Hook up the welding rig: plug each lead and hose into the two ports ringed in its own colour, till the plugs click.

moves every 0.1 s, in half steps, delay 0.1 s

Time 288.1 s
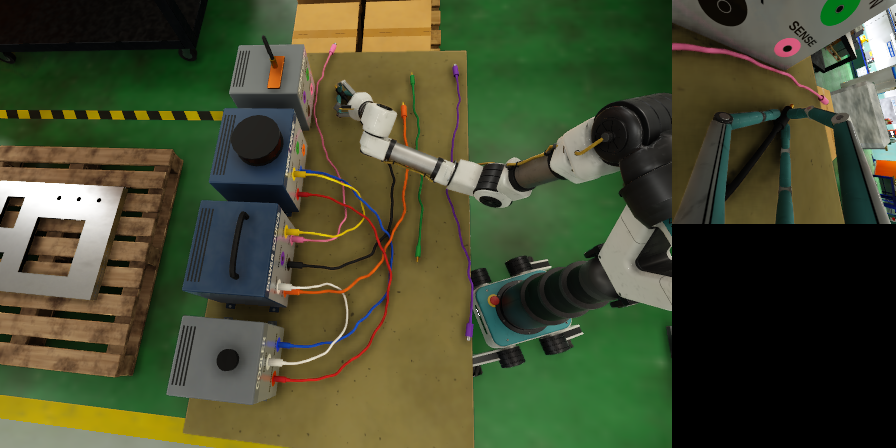C570 R471771462458553574563458566014t500487698i510506697m488510699e577745359

R504478500m516486493
R502462498t500507498i493497498m510489496
R502438498m510489495
R502422498i494498498
R502424498m511490495
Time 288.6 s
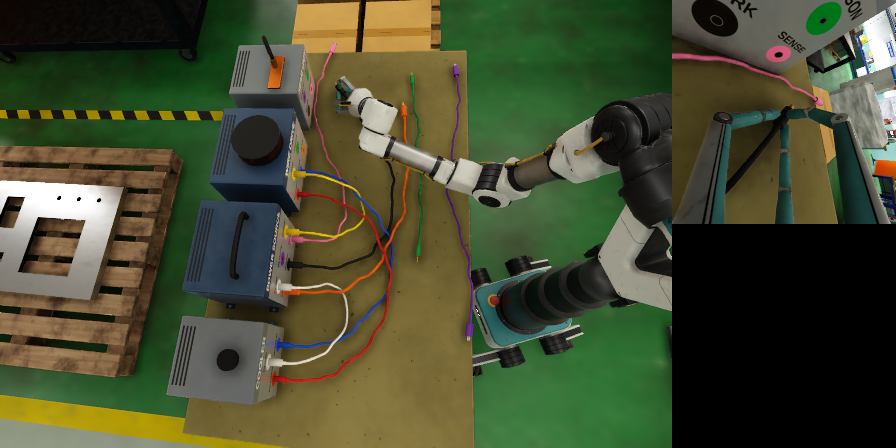C570 R472762462458553574562458566014t500486699i510505697m487509699e576744359

R502436498e485492516
R502458498e491494515
Rt500510496i492497497m513489494e495496513
Rt500512496i490496496m515487493
Rt500513495i488494495m517486492
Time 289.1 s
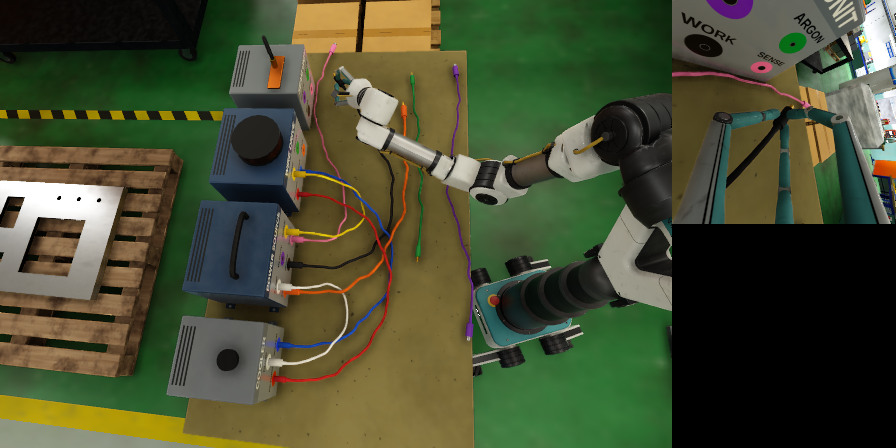C570 R472756462458553574563458566014t500487698i509506697m487509699e574744361

Ri489494496
hold
Rt500512496
hold
R502494500
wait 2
